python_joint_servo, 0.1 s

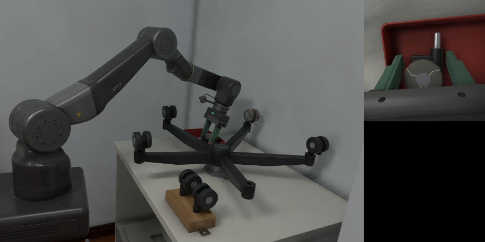R joints -24 67 40 7 92 21, 657 228 33, -34 -1 -94, -4 100 0, 61. Torso joints 410. Base. Camera 129 -817 451, 35 89 -29, 94 -35 7
arm.servo_j([-0.422, 1.170, 0.690, 0.127, 1.598, 0.364])
arm.gripper.move(0.061)
torso.move(0.410)
base.move(0.000, 0.000, 0.000)

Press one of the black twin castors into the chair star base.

arm.servo_j([-0.422, 1.169, 0.691, 0.127, 1.597, 0.364])
base.move(0.000, 0.000, 0.001)
